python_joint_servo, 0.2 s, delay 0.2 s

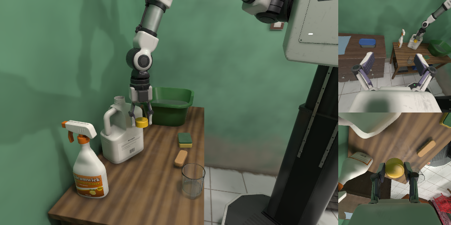R joints 110 17 86 -13 -23 -80, 576 -368 216, 1 1 -100, -97 25 -1, 47. L joints 148 52 117 61 -37 41, 545 279 524, 51 -81 -27, -82 -56 14, 96. Torso joints 807. Camera 849 184 517, -54 -74 -40, -82 58 2
right.servo_j([1.914, 0.290, 1.506, -0.221, -0.394, -1.389])
right.gripper.move(0.047)
left.servo_j([2.590, 0.911, 2.042, 1.069, -0.647, 0.717])
left.gripper.move(0.096)
torso.move(0.807)

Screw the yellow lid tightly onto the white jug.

right.servo_j([2.054, 0.444, 1.465, -0.377, -0.573, -1.976])
right.gripper.move(0.037)
left.servo_j([2.590, 0.909, 2.042, 1.071, -0.646, 0.716])
